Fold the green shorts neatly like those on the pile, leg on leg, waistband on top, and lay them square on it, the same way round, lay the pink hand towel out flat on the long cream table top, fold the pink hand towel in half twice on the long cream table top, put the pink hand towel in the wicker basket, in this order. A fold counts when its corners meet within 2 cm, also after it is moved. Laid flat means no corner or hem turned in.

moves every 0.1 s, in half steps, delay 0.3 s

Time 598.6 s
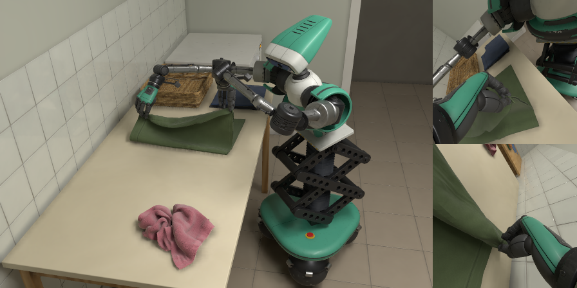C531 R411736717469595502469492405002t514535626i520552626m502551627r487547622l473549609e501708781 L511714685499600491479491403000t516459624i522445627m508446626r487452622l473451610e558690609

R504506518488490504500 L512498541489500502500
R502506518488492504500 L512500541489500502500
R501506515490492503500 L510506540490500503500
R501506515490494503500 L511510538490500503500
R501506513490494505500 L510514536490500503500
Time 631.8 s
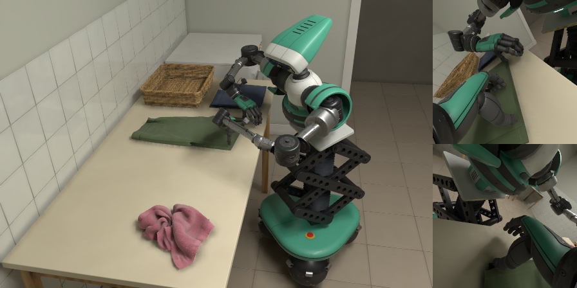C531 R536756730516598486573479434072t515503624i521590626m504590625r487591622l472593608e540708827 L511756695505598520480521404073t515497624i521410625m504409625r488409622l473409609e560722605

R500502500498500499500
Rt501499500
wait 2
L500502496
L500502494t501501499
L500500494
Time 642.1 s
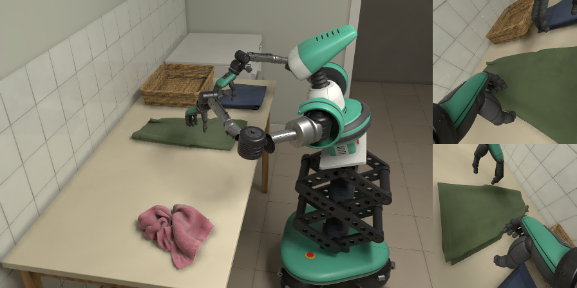C531 R503735748501600498408500462060t515509624i521584625m504585625r487585622l472587609e597710800 L475739690501600506562504422060t515491624i521416625m504415625r488415622l474417611e526704591

R453510489499534502500e461492479 L477508500496472499500e493486519
R461510490500534500500 L481506499498472499500
R466506487500534500500 L485504501498472499500
R469518486500534500500 L487514501498472499500
R467524485499532502500 L486520503498472499500
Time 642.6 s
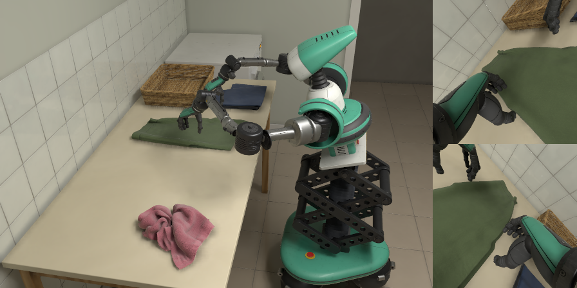C531 R489738745500600497400500493060t515509624i521584625m504585625r487585622l472587609e584709794 L467741690502600504580501441060t515491624i521416625m504415625r488415622l474417611e524702596

R472536483499528502500 L489528502500474500500
R477542483502524501500 L490532503500478500500
R487538489502518501500 L496528500500482500500
R493526495500512500500 L498520499499488502500
R501514498500506500500 L502510501499494502500
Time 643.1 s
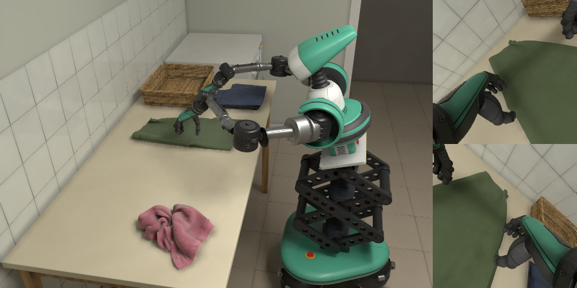C531 R480745741499600496402500522060t515509624i521584625m504585625r487585622l472587609e575710787 L464746690502600503593500463060t515491624i521416625m504415625r488415622l474417611e522702601

hold
R502500501
R500500500
hold
R500502500 L501502503
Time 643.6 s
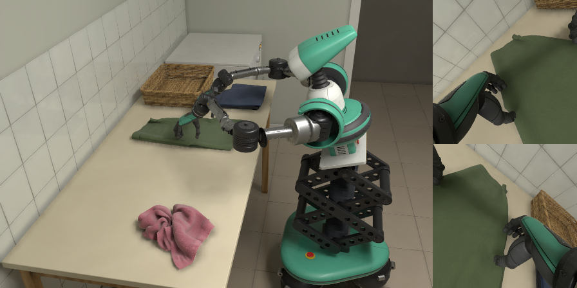C531 R479750740499600497404500530060t515509624i521584625m504585625r487585622l472587609e572712784 L463750690501600503595500470060t515491624i521416625m504415625r488415622l474417611e522704602

R500504500 L501504503
R500508500502500501500 L501508503
R500512500 L501512503497500501500
R501514498502500501500 L501516503
R500516500504502501500 L501516503497500501500
R500516500 L501514503499500502500e499498504
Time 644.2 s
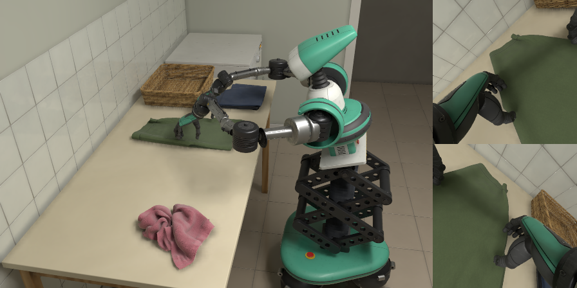C531 R479752740499600498404499529060t515509624i521584625m504585625r487585622l472587609e572713784 L463751691501600503595500470060t515491624i521416625m504415625r488415622l474417611e521704603

R501514498502500501500e500498500 L501512503499500504500
R501510498 L501508503
R500504500502500501500 L501506503
hold
hold
